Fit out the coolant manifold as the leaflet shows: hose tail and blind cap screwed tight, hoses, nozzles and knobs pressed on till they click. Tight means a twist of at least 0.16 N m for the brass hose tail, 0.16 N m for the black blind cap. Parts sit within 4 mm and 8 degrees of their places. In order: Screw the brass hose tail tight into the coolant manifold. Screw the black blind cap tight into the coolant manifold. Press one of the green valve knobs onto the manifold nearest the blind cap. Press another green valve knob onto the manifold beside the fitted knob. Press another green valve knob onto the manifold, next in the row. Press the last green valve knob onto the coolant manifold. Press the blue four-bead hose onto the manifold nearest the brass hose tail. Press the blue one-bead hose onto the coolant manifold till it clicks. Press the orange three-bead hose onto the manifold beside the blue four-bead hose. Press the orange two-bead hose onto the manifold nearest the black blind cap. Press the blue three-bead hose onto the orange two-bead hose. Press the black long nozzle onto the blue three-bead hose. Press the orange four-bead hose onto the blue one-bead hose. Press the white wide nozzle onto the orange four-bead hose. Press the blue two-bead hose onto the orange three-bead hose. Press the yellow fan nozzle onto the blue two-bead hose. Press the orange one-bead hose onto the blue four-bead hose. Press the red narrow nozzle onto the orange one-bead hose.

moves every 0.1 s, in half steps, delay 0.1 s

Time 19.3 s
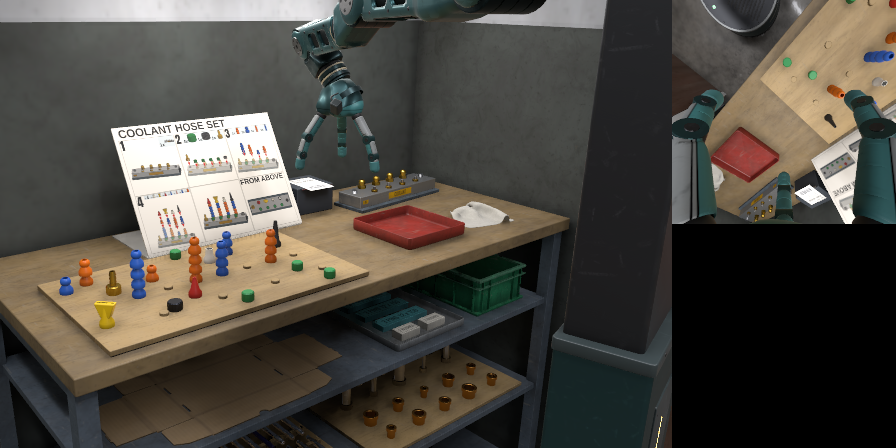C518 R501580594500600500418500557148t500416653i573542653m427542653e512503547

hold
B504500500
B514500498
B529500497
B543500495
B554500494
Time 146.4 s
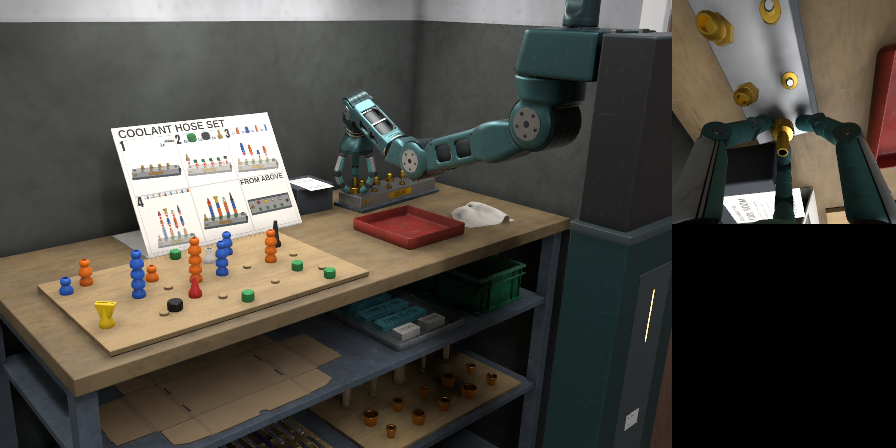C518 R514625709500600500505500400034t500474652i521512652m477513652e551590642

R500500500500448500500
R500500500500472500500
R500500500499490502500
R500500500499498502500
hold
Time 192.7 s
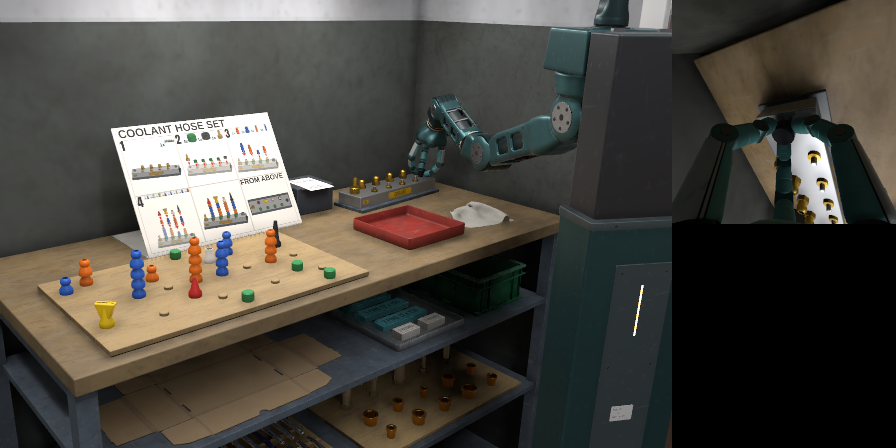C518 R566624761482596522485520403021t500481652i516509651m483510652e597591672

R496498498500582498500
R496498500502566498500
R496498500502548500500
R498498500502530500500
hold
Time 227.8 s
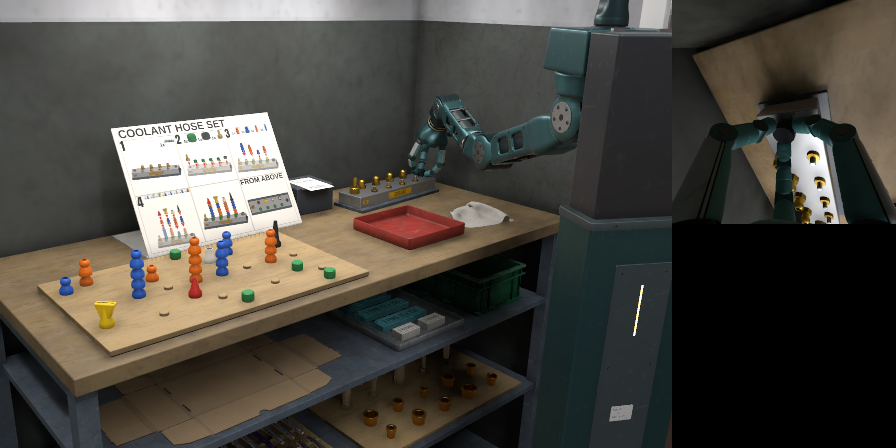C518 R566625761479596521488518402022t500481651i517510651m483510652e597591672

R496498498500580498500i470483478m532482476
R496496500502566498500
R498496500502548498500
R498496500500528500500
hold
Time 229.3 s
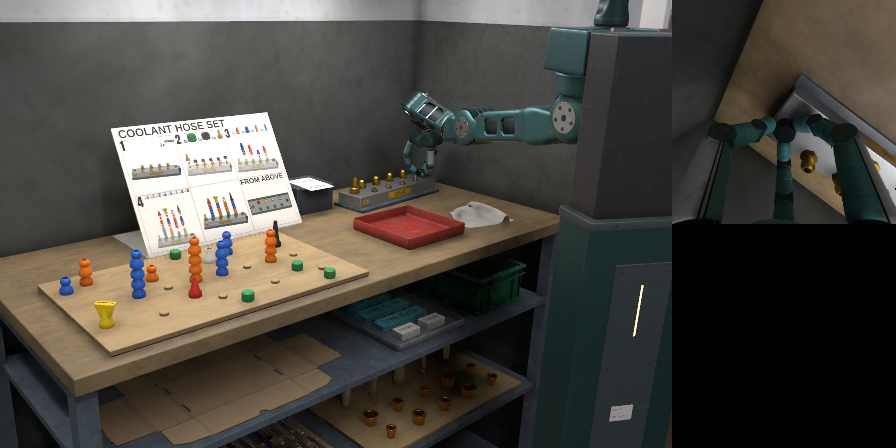C518 R566624760496596529433519428026t500479652i519511652m482511652e586576672

R502502502500444500500t500498499m498501499
R504504500498426500500
R504502502498418500500t500499500i500500499
R504500502500418502500
R504498502500432502500t500498501i501501501m499501501
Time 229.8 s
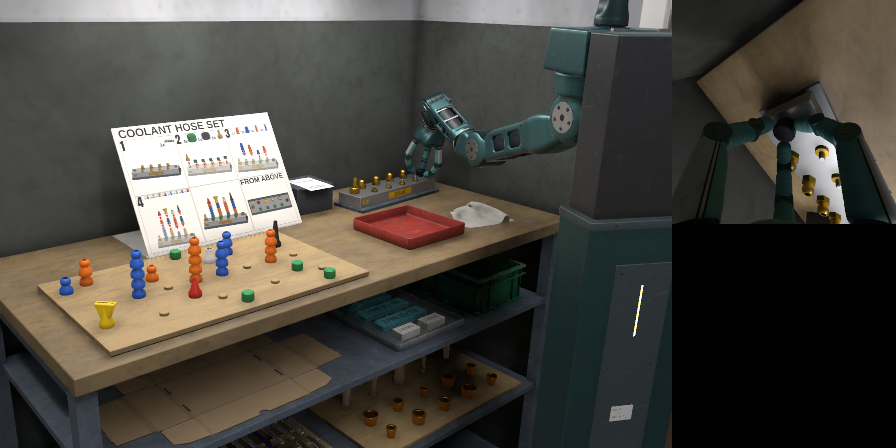C518 R566624760483596522478518404029t500477651i520511651m480512651e595589672

R502500502500450502500
R500500502500472500500
Rt500499501i501501501m499501501
hold
Rt500499500
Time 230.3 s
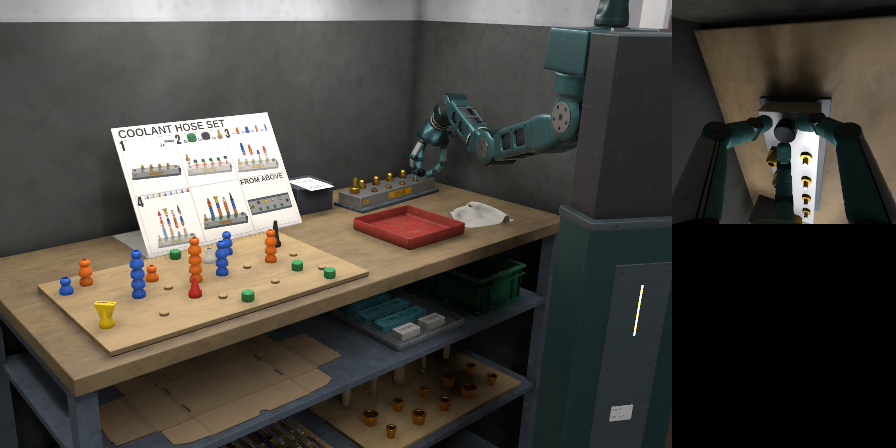C518 R566624761476596515515519403033t500475652i521512652m478512652e601589674

Rt500503500i498499500m503498500
R500502498500502502500t500505500i496498500m505497500
R500502496498504502500
R500502498498506502500t500505500i496498500m505497500
R500500500500506500500t500501500i496498500m505497500
Rt500505498i494497498m507496497
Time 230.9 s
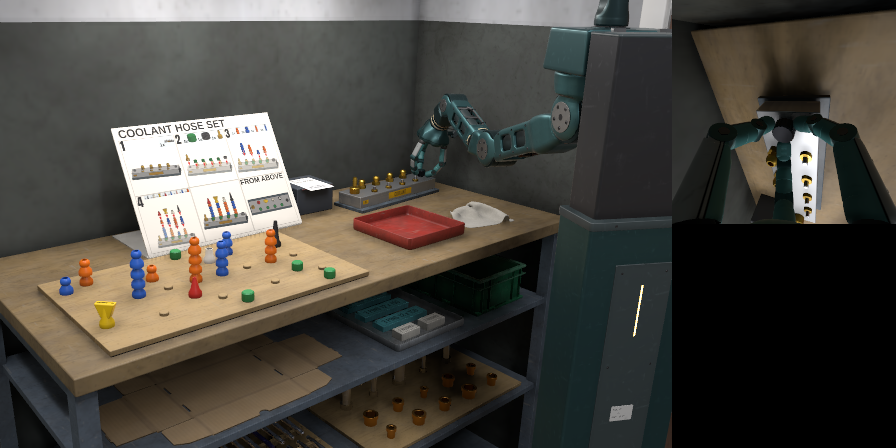C518 R566624761475596514512518402026t500479653i519511653m482510653e601589674

R500500498500506500500t500516492i481489489m520488488
R498500500500518500500t500526485i470483478m531482476
R498500500500532500500t500529483i467481475m534481473
R498498498500554500500
R498498496500570500500t500527484i469482477
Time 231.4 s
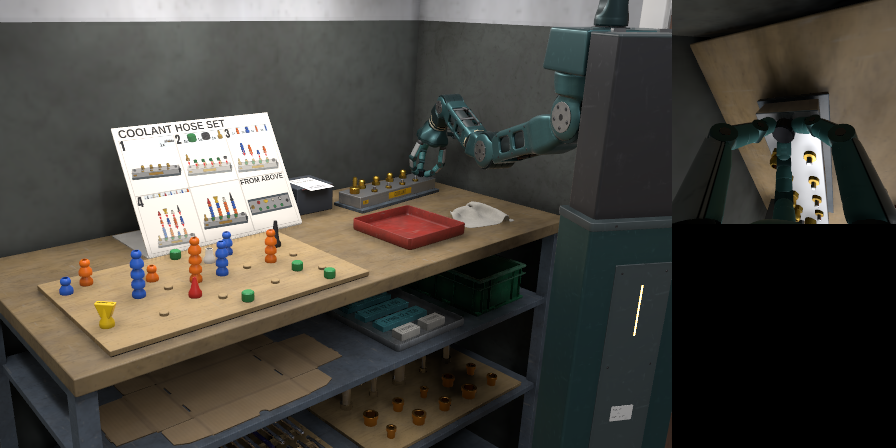C518 R566625760477596518499518402021t500481652i516509651m484509652e599591673

R498498498500580500500
R496498498500580500500
R498498498500566498500
R498498500500548498500
R500496500500526500500
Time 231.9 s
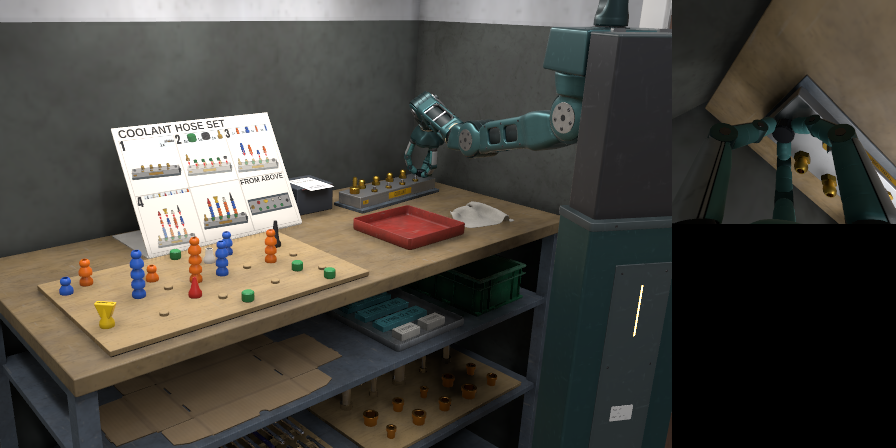C518 R565625760492596527441517421021t500481652i516509651m484509652e588581672

hold
hold
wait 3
R502494500
hold
hold
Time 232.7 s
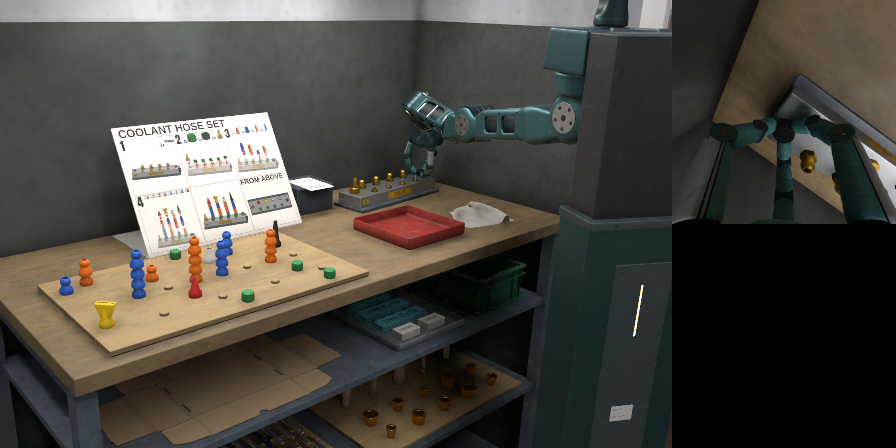C518 R565625760495596527432517428021t500481652i516509651m484509652e586574673

R502494500502498500500t500522488i474485483m527484480
Rt500509496i489494495m511493494
R502494500502496500500t500499500i500500501m500500501
R500494500500492500500t500499500i501500500m499500500
R502496500500482500500t500498499i501500499m499501499
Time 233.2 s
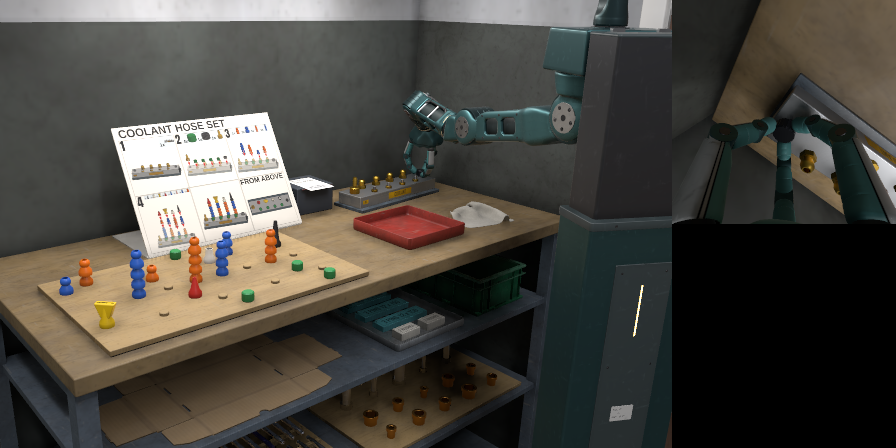C518 R565624760495596528433517427023t500480652i517510652m483510653e586576673

R502498500500468500500t500498500i501500499m499501499
R502504500500446500500t500496500i502501499m497502499
R502504500500428500500t500497500
R504502502500418500500i502501499
R504500502500420502500t500499500i501501500m498501500
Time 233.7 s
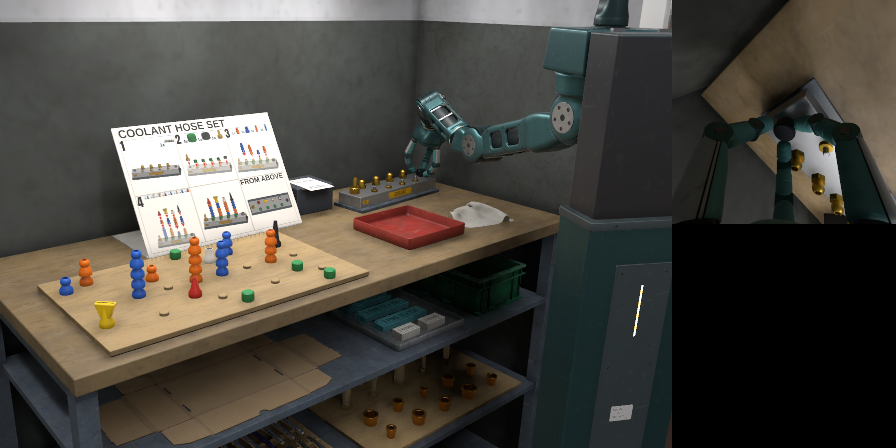C518 R566624760486596524464518408030t500476652i520512652m480512652e593588671

R504498502500434502500i501501501
R502500502500452502500
R498500500500472500500t500499501
hold
hold
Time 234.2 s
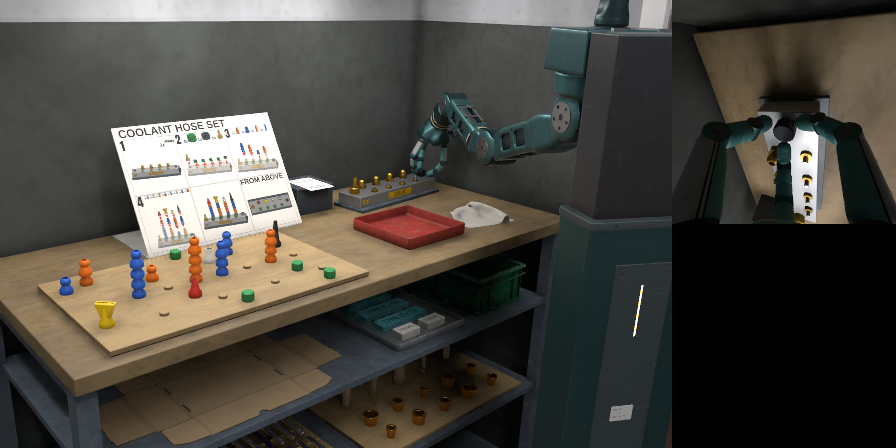C518 R566624761476596514514518403034t500475652i522513652m478513652e601588674

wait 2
Ri501500500
R500502500
R500504500
hold
R500502498
